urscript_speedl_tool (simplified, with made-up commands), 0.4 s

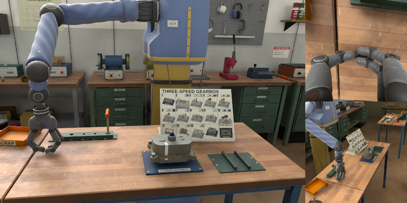R -462 536 903, -1 100 0, 98 1 18, 5, tips 0 -16 159, 15 13 161, -15 9 159. Base. Camera 552, 1 31 95, 100 -2 0

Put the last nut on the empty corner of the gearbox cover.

speedl(in_tool([-0.071, 0.146, -0.143, -0.01, 0.00, -0.13]), a=5)
rq_move(255)
set_thumb([0.000, 0.000, 0.000])
set_index([0.000, 0.000, 0.000])
set_middle([0.000, 0.000, 0.000])
set_base([0.000, 0.000, 0.002])
